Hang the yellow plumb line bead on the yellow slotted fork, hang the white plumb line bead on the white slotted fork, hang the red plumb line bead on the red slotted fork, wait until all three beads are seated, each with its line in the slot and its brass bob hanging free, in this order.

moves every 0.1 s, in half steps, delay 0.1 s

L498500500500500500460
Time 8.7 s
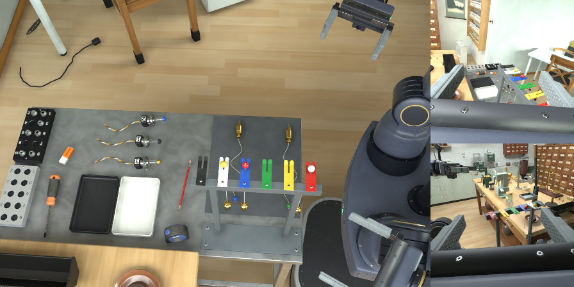C563 R563707414453507412412495547110e659693430 L543705303415507552552490585110e665727288

R498500500 L488506512496502496460
L472514530492506492460
L452524550484510486500
L438532566480514482500
L430536574476516480460
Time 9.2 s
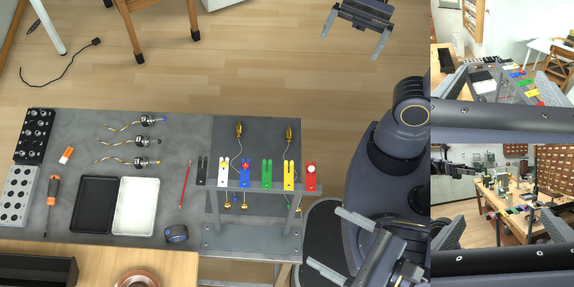C563 R563707414453507412412495547110e659693430 L535710312420520556556494582083e657717286

L428534574476516480460
L430532574478516480465
L430532574478516480500e398428494
L430534574478516480500
L432534574478516480500
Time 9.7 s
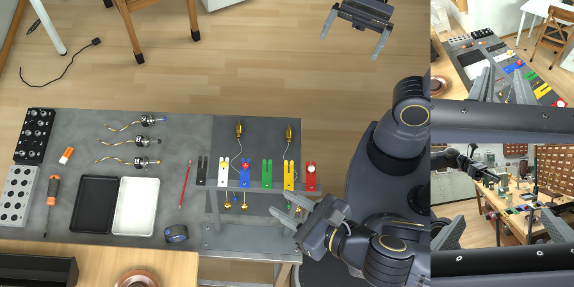C563 R563707414453507412412495547110e659694430 L517718331434545560567499574034e633697285

L434536572478516480500
L434538572476516480500
L440540566478514482500
L444544564480514484500
L454542552484510488500
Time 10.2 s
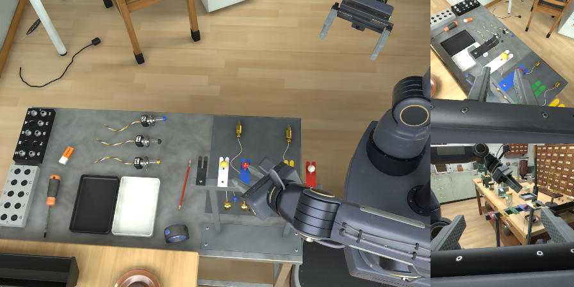C563 R563707414453507412412495547110e659694430 L501729349452567557577500564034e601687287

L468534538490506492500
L484522522494504496500
hold
L502500500500500500500
hold
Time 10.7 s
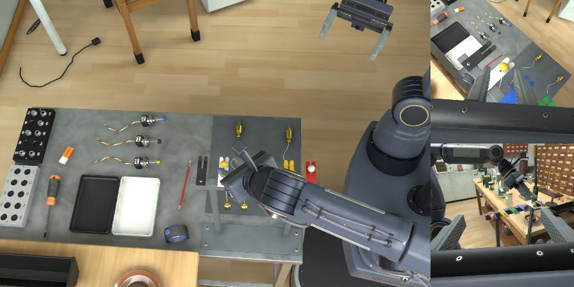C563 R563707414453507412412495547110e659693430 L496734355457572555579500561034e591687288

hold
L498506504
L492518514
L488528522
L486532526
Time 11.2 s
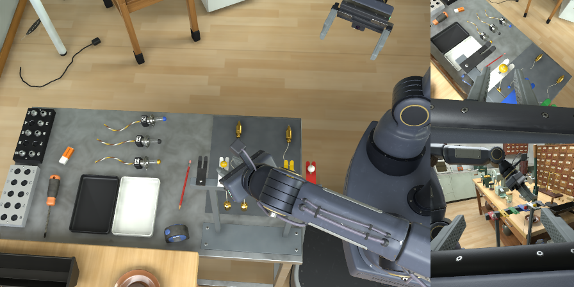C563 R563707414453507412412495547110e659693430 L495737357457572555579500562034e588687288

L486528524
L488522518
L494512510
L498504504
hold
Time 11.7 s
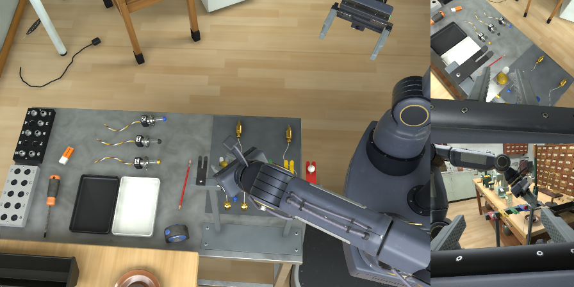C563 R563707414453507412412495547110e659693430 L492742362457572555579500562034e583688289

L502500500500500500466
hold
hold
hold
hold
L500498498
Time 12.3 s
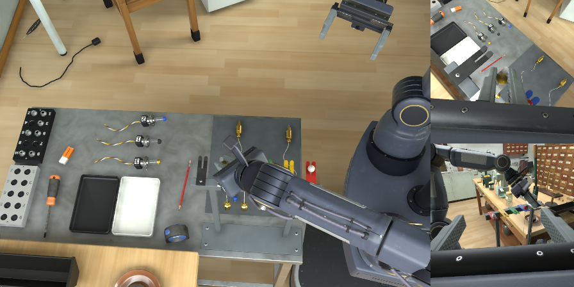C563 R563707414453507412412495547110e659693430 L492742362457572555579500562014e583688289

hold
L500494498
L502488498
L502488500
hold
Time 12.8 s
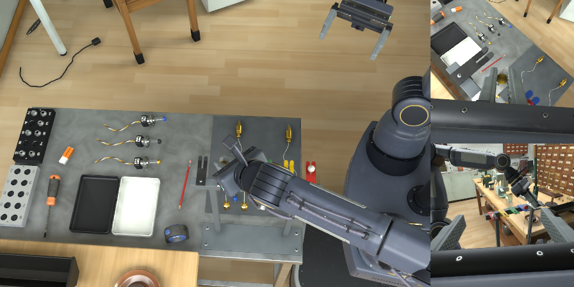C563 R563707414453507412412495547110e659693430 L492741361457572555579500562014e583687289

L502496500
hold
hold
hold
hold
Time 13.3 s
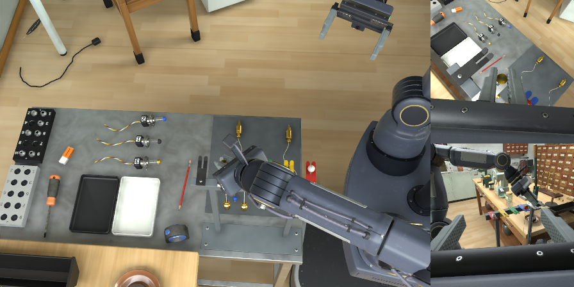C563 R563707414453507412412495547110e659693430 L492741361457572555579500562014e583687289

L504498498
hold
hold
hold
L502498504
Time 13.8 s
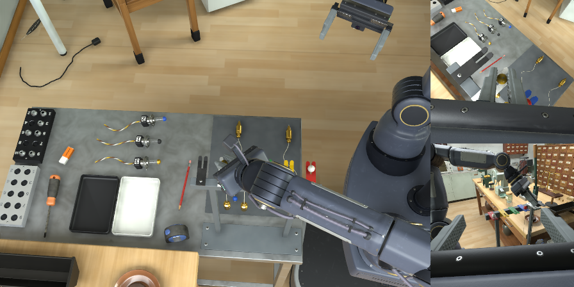C563 R563707414453507412412495547110e659693430 L492741361457572555579500562014e583687289

L502498510
L502498514
L502498516
L504498518
L504498518
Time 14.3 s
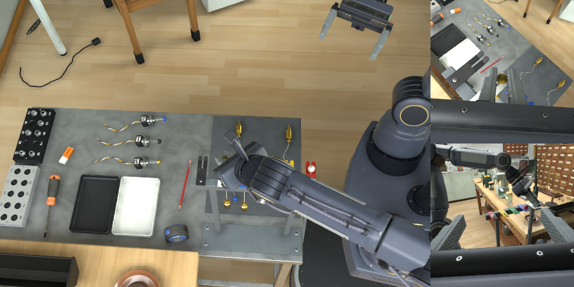C563 R563707414453507412412495547110e659693430 L492741365457572555579500562014e582688289

L504498518
L504498516
L510498516
L520498514
L538498512
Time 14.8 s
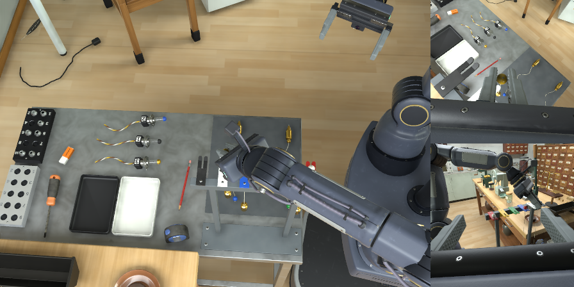C563 R563707414453507412412495547110e659693430 L494741369457572555579500562014e581688290

L554498508498500500500
L566498502498500498500
L570498496496500498500
L570498494
L568498494498500498500
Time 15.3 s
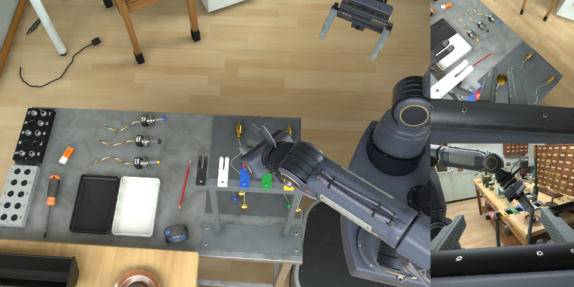C563 R563707414453507412412495547110e659693430 L510741370458573553579501562014e593687287

L568498496498502496500
L570500496
L566500494496500498500
L560500492498500498500
L544498488498500498500
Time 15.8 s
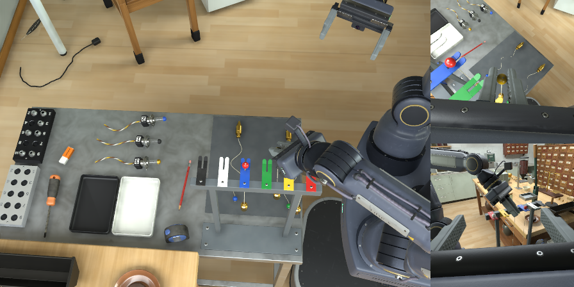C563 R563707414453507412412495547110e659693430 L526741368459575552579500562014e606689284

L528500486
L512498484
L504500482
L500498480
L498498480
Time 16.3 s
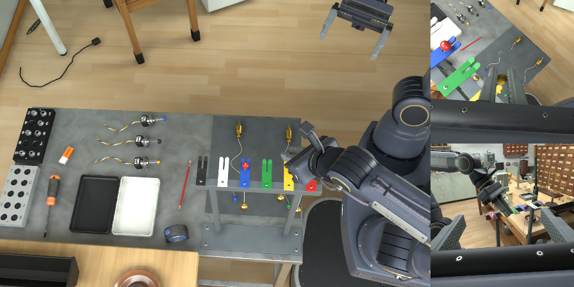C563 R563707414453507412412495547110e659693430 L530741364460576552579500562014e612691282

L498498482
L500502482
L500504482
L498504480
L498504484
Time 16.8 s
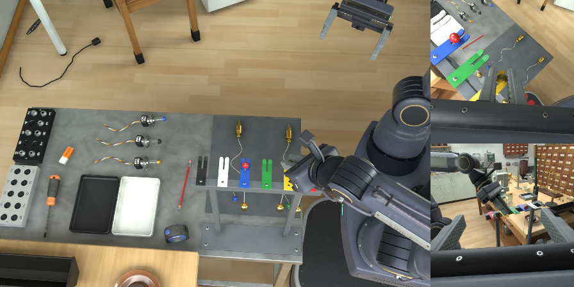C563 R563707414453507412412495547110e659693430 L529741360460576552579500562014e615692282

L500506490
hold
hold
L500498498
hold
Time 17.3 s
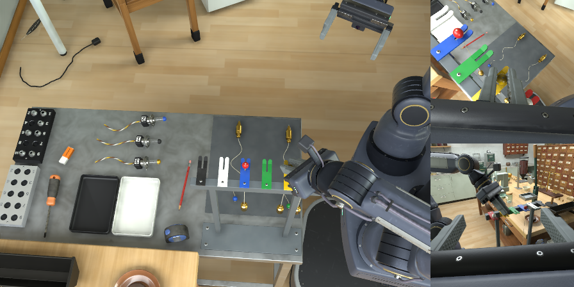C563 R563707414453507412412495547110e659693430 L529742359460576551579500562014e615692281

L500500500500500500520
L500500500
hold
hold
hold
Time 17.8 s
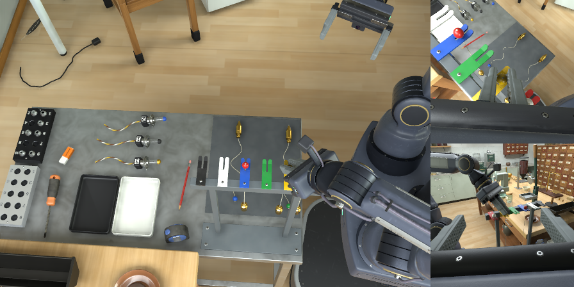C563 R563707414453507412412495547110e659693430 L529742358460576551579500562025e615692281

hold
hold
hold
hold
hold
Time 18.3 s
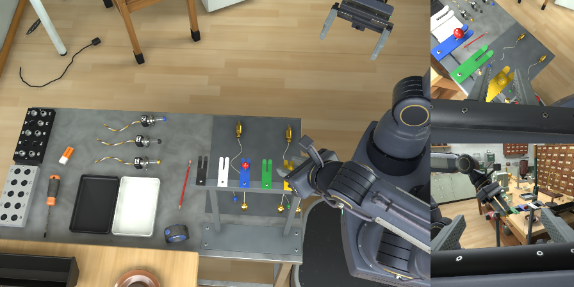C563 R563707414453507412412495547110e659693430 L529742358460576551579500562034e615692281

hold
hold
L504488494
L512474486
L528462478500500498500
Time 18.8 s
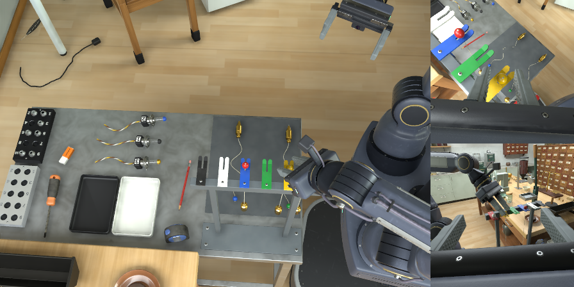C563 R563707414453507412412495547110e659693430 L530740357460576551579500562034e617693281

L542458474
L556468478
L562486484498500500500
L552502492e554522504
L536512500e542512516
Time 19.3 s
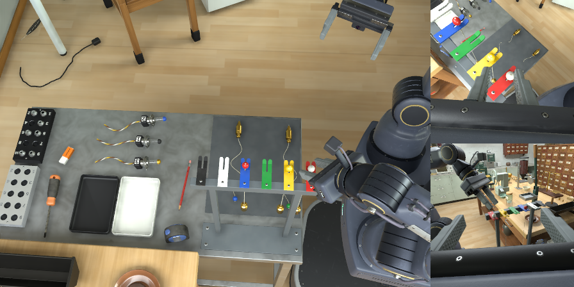C563 R563707414453507412412495547110e659693430 L543734353460576551579500562034e631699279

L516510502e522504516
hold
hold
hold
L494510508
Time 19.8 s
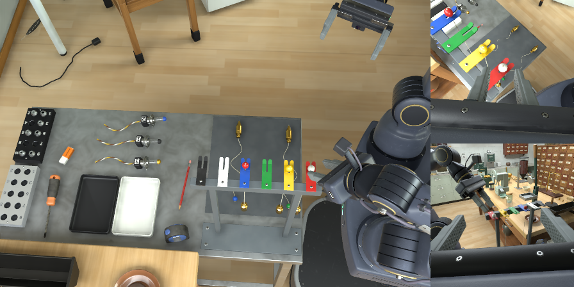C563 R563707414453507412412495547110e659693430 L545735353460576551579500562034e634699281

L490520516
L486528520
L486528518e484486514
L488522514e490486518
L492514510e496490516
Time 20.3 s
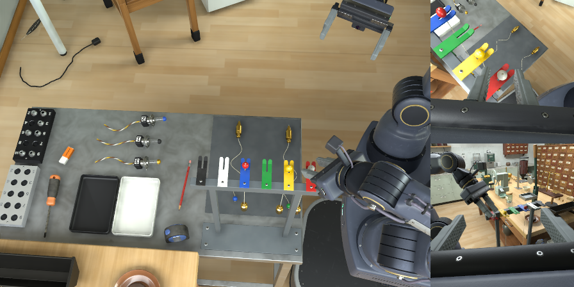C563 R563707414453507412412495547110e659693430 L542741357460577551579500562034e630696283

L496506504e498496508
Le500500504
hold
L500500500500500500466
hold
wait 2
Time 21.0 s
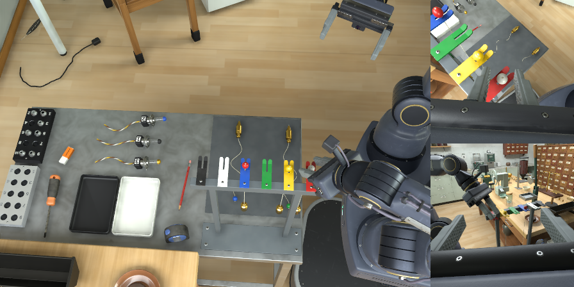C563 R563707414453507412412495547110e659693430 L542742358460577551579500562034e630696285

hold
hold
L500498498
L500492500
L500488500
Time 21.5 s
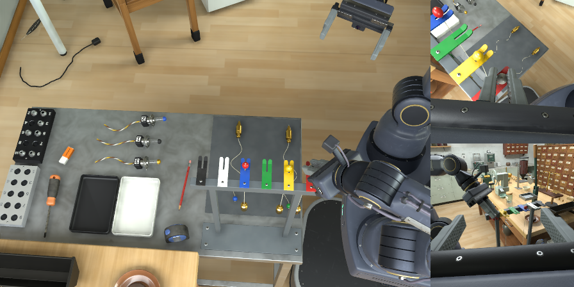C563 R563707414453507412412495547110e659693430 L542742358460577551579500562014e630696285

hold
L500496498
hold
hold
L500498504
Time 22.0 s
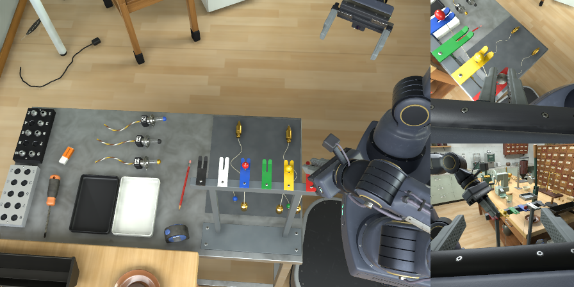C563 R563707414453507412412495547110e659693430 L542741358460577551579500562014e630696285

L498498510
L496498514
L496500516
L498500516
L500498516e496494510
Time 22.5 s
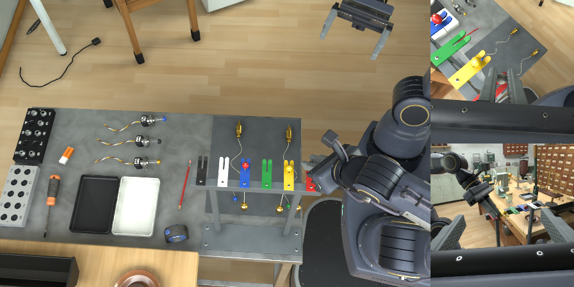C563 R563707414453507412412495547110e659693430 L541741361461577550579500562014e627694285

L500498516e496494512
L500498516
L494500518
L486500518
L470500516502500500500
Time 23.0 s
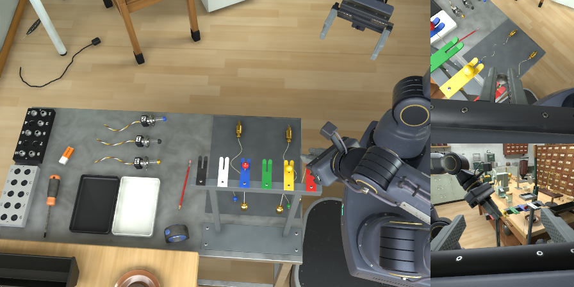C563 R563707414453507412412495547110e659693430 L540741365460577551579500562014e624692288

L456498514
L438498510504500502500
L424498506
L412498504504500504500
L412500504
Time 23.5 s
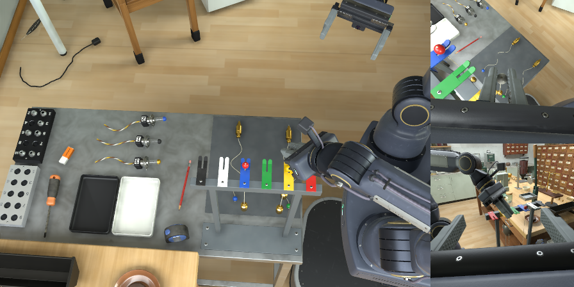C563 R563707414453507412412495547110e659693430 L526741368460575552579499561014e607687289

L410500506504500504500
L412498506
L414498506504500504500
L418498504
L432498502
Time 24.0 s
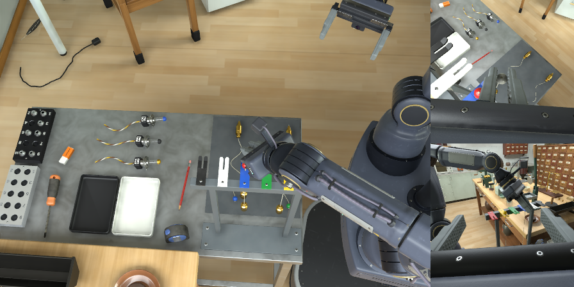C563 R563707414453507412412495547110e659693430 L503741370459573554579499561014e584688288

L446498500502498502500
L464498494
L478498488502500502500
L490496484
L498496482
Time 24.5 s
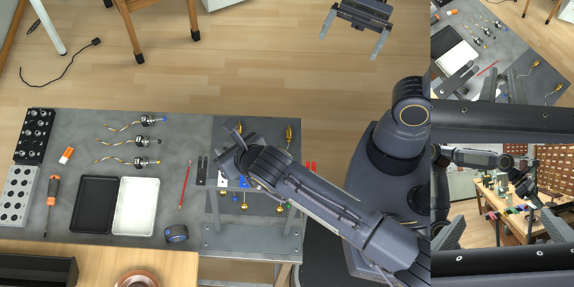C563 R563707414453507412412495547110e659693430 L492741369458572555579499561014e577689288

L502498482
L502500482
L500500480
L502500480
L502502478
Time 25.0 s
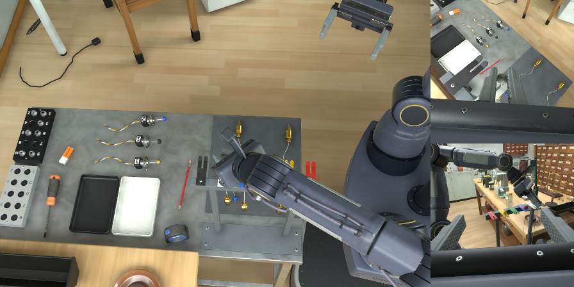C563 R563707414453507412412495547110e659693430 L491741365458571556579499561014e580689287

L504504478
L504506482
L506506488
hold
hold
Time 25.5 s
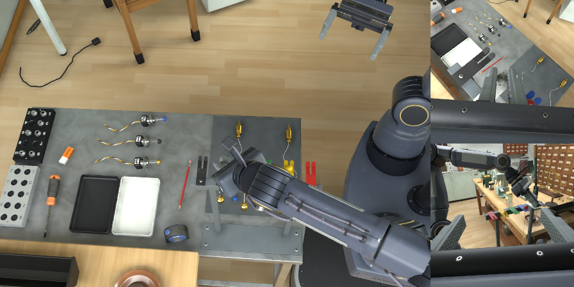C563 R563707414453507412412495547110e659693430 L491742361457571555579500561014e582688287

hold
L502498500500500500500
hold
hold
hold
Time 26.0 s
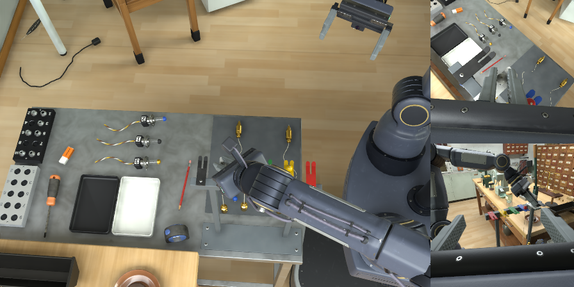C563 R563707414453507412412495547110e659693430 L491742361457571555579500562014e582688287

L502500500500500500520
hold
hold
hold
L502500498
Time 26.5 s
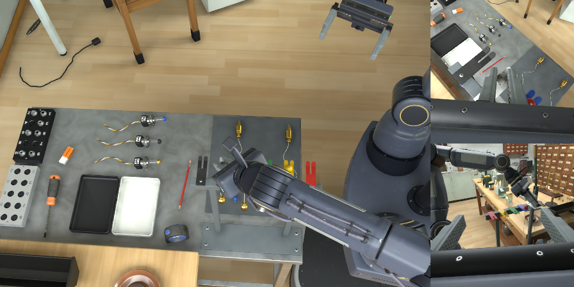C563 R563707414453507412412495547110e659693430 L491742361457571555579500561019e582688287

hold
hold
hold
hold
L502498498
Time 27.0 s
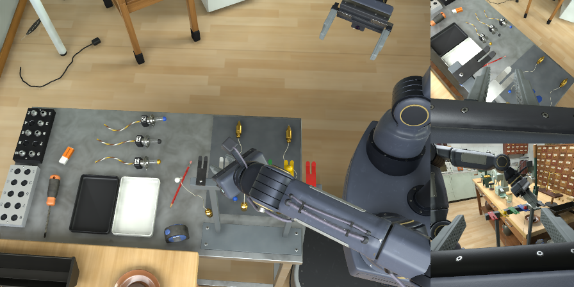C563 R563707414453507412412495547110e659693430 L491742361457571555579500562034e582688287

L508490494
L516478486498500498500
L530466478
L542460476
L558470478498500498500
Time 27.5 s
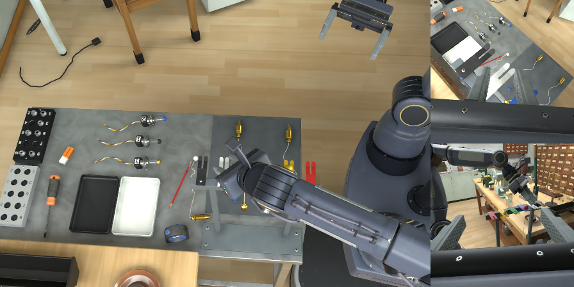C563 R563707414453507412412495547110e659693430 L495737357457572555579500562034e590687288

L566484486
L554502496
L536510502
L518510502
hold
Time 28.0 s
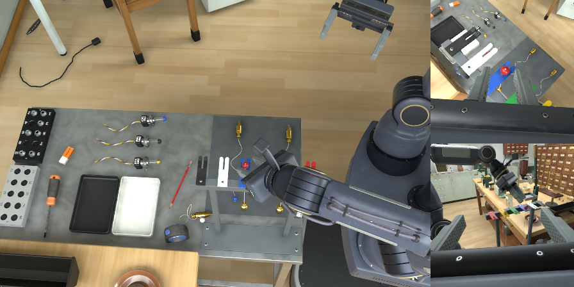C563 R563707414453507412412495547110e659693430 L508735356458573554579500562034e603686291

hold
hold
L494510508
L490520516
L486526520
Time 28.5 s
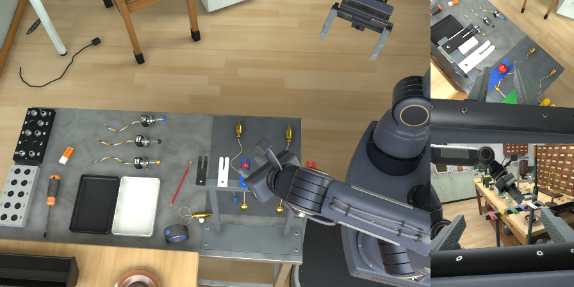C563 R563707414453507412412495547110e659693430 L508736356458573554579500562034e602686291

L486526518
L488520514
L494512510
L498506506
hold
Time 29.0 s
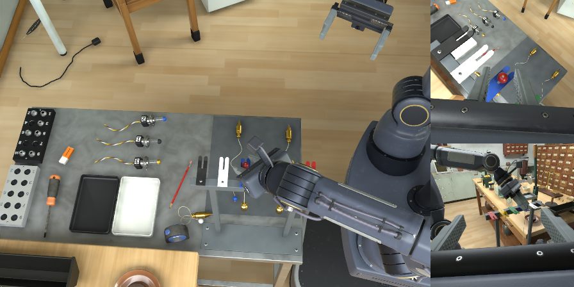C563 R563707414453507412412495547110e659693430 L504742360458573554579500561034e595686289

hold
L502498498500500500466
hold
hold
L500500500
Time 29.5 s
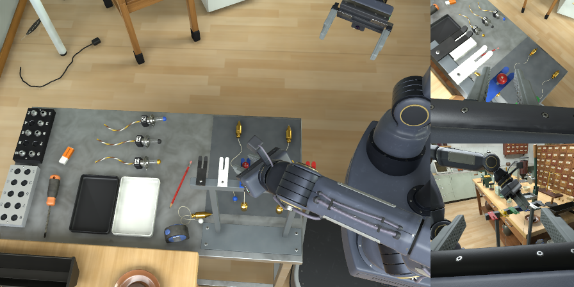C563 R563707414453507412412495547110e659693430 L504742361458573554579500561032e595686289

hold
hold
hold
L500494500
L500490500
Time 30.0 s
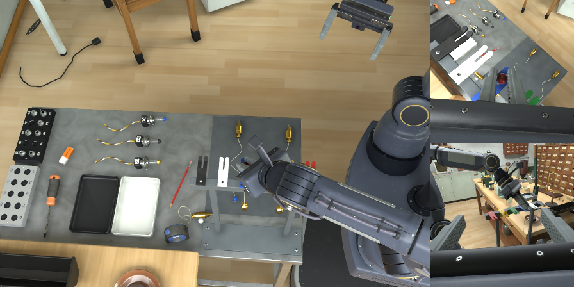C563 R563707414453507412412495547110e659693430 L504742361458573554579500562014e595686289

L502490500
L502494498
hold
hold
L500498504
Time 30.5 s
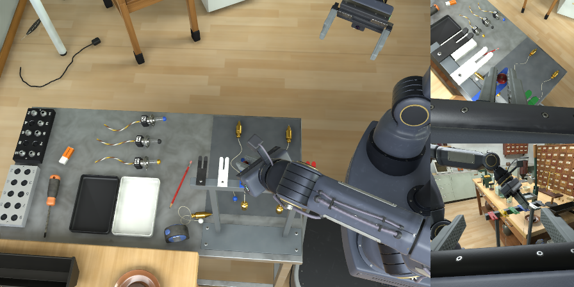C563 R563707414453507412412495547110e659693430 L504741360458573554579500561014e595686289

L502496510
L502496514
L502498516
L502500518
L504498518
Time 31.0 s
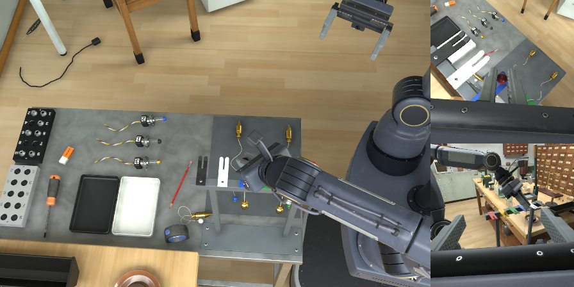C563 R563707414453507412412495547110e659693430 L504741364458573554579500562014e593686289

L504498518
L504498518
L510500516
L520500514
L540498512498500500500
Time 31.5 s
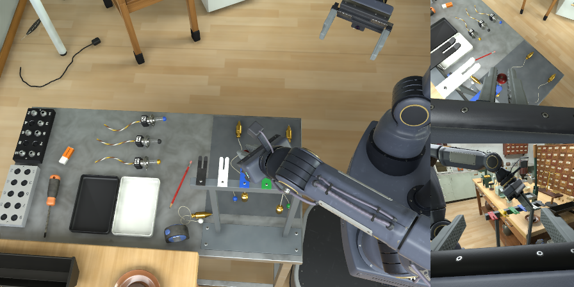C563 R563707414453507412412495547110e659693430 L506741368458573554579500562014e591687288

L554498508
L564498502498500498500
L568498498
L570498496498500498500
L570500494498502498500
